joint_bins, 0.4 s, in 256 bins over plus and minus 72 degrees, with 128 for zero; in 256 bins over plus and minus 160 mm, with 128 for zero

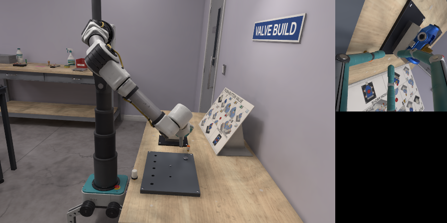R joints 57 71 -100 68 -25 61 52, 488 -361 951, 11 75 -65, -1 65 76, 30, tips 0 -22 199, 18 10 199, -18 10 200. Torso joints 538. Base. Camera 395 -1434 1431, 1 95 -31, 100 1 6

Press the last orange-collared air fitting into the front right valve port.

135 133 130 143 99 111 101 43 128 128 128 128 128 128 128 128 128 128 128 128 128
